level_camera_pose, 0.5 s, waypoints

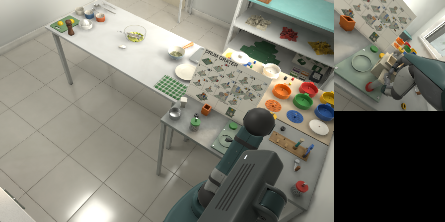R 502 1171 713, 2 100 4, 60 -4 80, 9, tips 18 30 107, 18 63 108, 7 45 63. Base. Camera 2150, 6 78 63, 100 -7 0
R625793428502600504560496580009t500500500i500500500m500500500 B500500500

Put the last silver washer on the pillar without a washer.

R625793428507599510560488579012t500496500i500503500m500500501 B501500500
